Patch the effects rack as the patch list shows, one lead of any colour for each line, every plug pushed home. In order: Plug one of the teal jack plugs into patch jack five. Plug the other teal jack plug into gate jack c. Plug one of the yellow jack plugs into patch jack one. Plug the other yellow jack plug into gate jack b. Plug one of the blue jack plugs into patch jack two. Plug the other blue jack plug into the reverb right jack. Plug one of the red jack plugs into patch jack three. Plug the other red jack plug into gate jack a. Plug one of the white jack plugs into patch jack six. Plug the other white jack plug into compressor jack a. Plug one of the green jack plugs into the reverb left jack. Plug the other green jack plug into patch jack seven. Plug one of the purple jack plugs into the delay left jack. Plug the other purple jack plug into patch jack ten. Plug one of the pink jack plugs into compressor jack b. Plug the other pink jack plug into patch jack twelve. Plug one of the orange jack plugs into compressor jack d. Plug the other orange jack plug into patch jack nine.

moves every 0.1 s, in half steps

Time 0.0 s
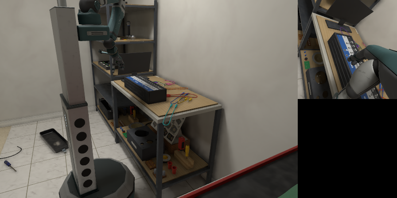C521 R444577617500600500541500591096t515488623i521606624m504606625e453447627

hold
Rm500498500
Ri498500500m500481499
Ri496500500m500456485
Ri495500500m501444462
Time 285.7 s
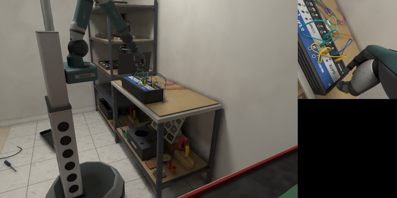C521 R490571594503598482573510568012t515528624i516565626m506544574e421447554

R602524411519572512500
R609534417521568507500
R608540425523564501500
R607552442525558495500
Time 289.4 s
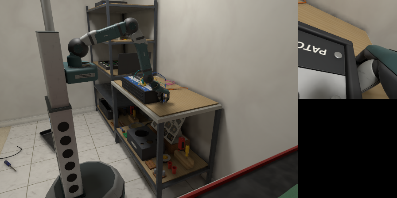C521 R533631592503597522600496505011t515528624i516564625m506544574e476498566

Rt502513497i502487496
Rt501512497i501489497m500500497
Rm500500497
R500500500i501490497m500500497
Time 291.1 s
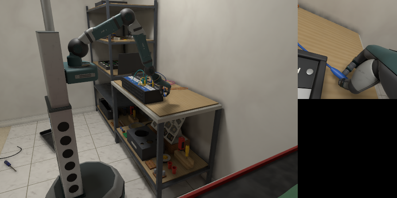C521 R534615585500598519600500503002t514535623i516558624m506545563e470484561

R486420466493498510500
R468424462489498513500
R445436461491496516500
R423456465490494518500
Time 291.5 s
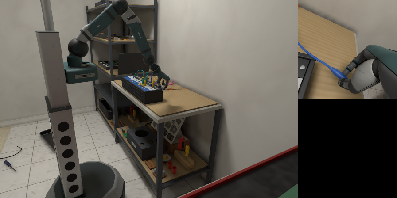C521 R527600578491599513600508505002t515535623i516558624m506545563e460470556

R409476471489492520500
R401490474489492520500
R398498478491490520500
R398512484492488518500
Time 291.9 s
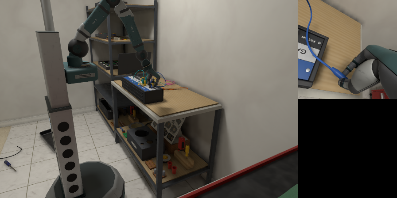C521 R507597571478597505597521509002t515535623i516558624m506545563e451461553

R401528493492486518500
R410546505493482517500
R419560512493480515500
R428572515495480509500
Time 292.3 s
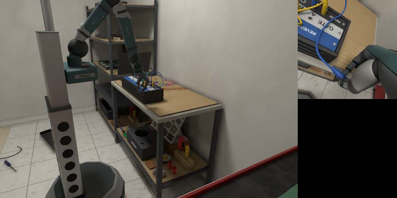C521 R488605571468595497593532519002t515535623i516558624m506545563e452462556

R438578516496482505500
R453584514498484499500
R467588512499486496500t502511497i501490497
R478590510501488492500t501507498i501494498
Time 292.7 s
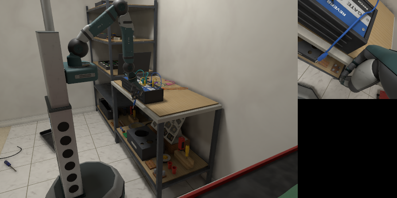C521 R478620573467594491590534528000t516541622i517551622m506545562e463475563

R487588508501492490500t499494502i498508503m500499503
R492584506504494489500t499498502i499504503m500498512
R492570504503494490500t499499502
R495540503502496494500i500498501
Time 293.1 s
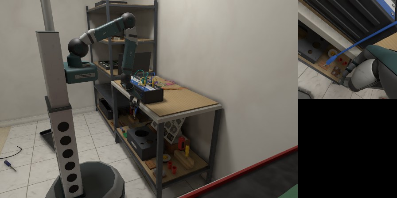C521 R476639574475596491590527534000t515538624i516556626m507543572e473493569

R497514501t500504501i501495500
Rt500504500i501495499
Rt500506498i501493498m500500499
Rt501512495i502487495m500500497
